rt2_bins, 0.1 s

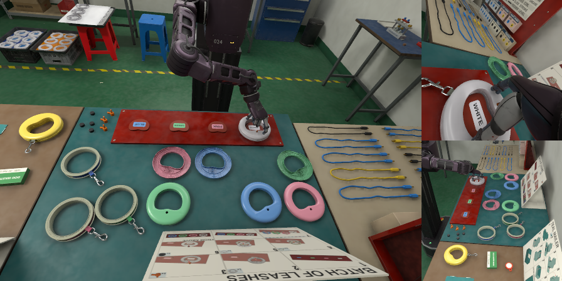R 409 141 45, 4 2 -100, 81 59 4, 81, tips 12 -12 102, 20 87 105, 5 90 105, -9 34 56, -18 32 50. Base. Camera 992 -151 648, -63 11 -77, 6 99 10

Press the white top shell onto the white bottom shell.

0 128 128 133 128 128 128 0 129 129 128 128 128 128 128 128 128 128 128 128 128 128 128 128 128 128
